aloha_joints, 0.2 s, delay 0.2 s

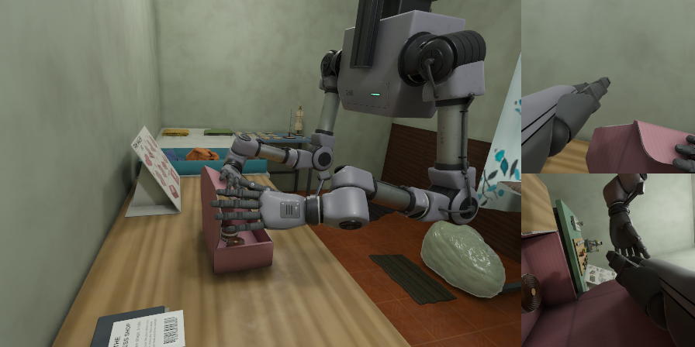R joints 5 -7 100 64 -74 -112, 510 -16 916, 63 48 -61, -23 87 45, 31, tips 56 104 75, 30 143 97, 5 156 99, -20 144 98, -44 122 85. L joints -14 9 122 53 -35 14, 478 167 985, 42 -79 -46, -90 -27 -36, 30, tips 56 -104 75, 30 -144 97, 5 -153 102, -20 -145 97, -44 -122 85. Torso joints 677. Base. Camera 649 722 1256, -32 -90 -31, -95 31 6
[-0.247, 0.162, 2.126, 0.919, -0.604, 0.245, 0.31, 0.056, -0.104, 0.075, 0.030, -0.144, 0.097, 0.005, -0.153, 0.102, -0.020, -0.145, 0.097, -0.044, -0.122, 0.085, 0.090, -0.129, 1.750, 1.116, -1.292, -1.951, 0.32, 0.056, 0.104, 0.075, 0.030, 0.143, 0.097, 0.005, 0.156, 0.099, -0.020, 0.144, 0.098, -0.044, 0.122, 0.085, 0.677, 0.000, 0.000, 0.000]

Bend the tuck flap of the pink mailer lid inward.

[-0.246, 0.160, 2.125, 0.918, -0.605, 0.244, 0.31, 0.057, -0.103, 0.075, 0.030, -0.144, 0.097, 0.005, -0.153, 0.102, -0.020, -0.144, 0.098, -0.045, -0.122, 0.085, -0.058, -0.105, 2.025, 1.127, -1.314, -1.838, 0.30, 0.056, 0.104, 0.075, 0.031, 0.143, 0.097, 0.005, 0.151, 0.105, -0.020, 0.144, 0.098, -0.045, 0.122, 0.086, 0.677, 0.000, 0.000, 0.000]
